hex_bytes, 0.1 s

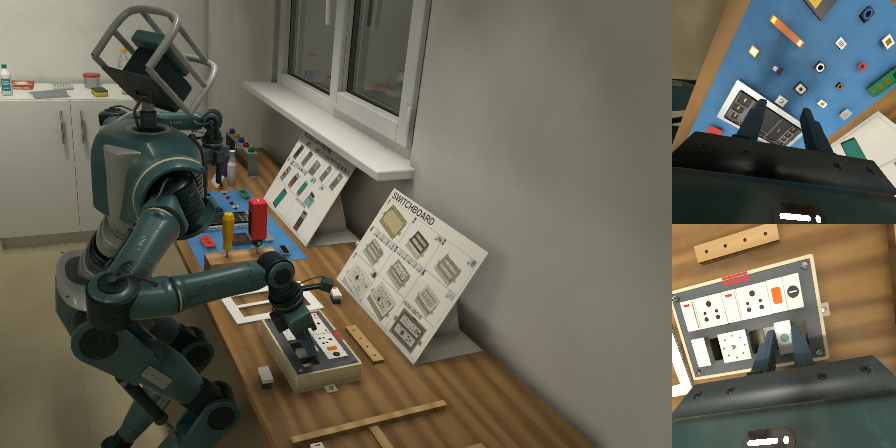R 4 744 1109, 36 92 17, 42 0 -91, 21. L -354 697 1955, 0 100 0, 65 0 76, 48. Base. Camera 814, 3 38 92, 100 -9 0

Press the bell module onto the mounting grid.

7EA800835800800800E8F80080080080080080090A800800800
